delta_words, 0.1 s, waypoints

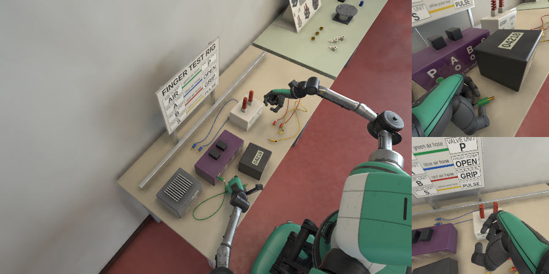R 253 949 748, -50 77 -40, -47 15 87, 11, tips 17 29 106, 17 66 108, 6 43 74, -10 40 66, -22 39 59. L 127 1177 446, 36 92 18, 44 0 -90, 12, tips 17 -28 106, 17 -66 108, 6 -43 74, -10 -40 66, -22 -39 60. Base. Camera 1185, -4 85 53, 100 5 0

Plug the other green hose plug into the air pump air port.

R right 0 tipaway 0 open 1t500499500i500500500m500500500r500500500l501500500 L down 8 away 2 tipaway 0 open 1t500499500i501500500m500499499r500500500l500500500 B500500500
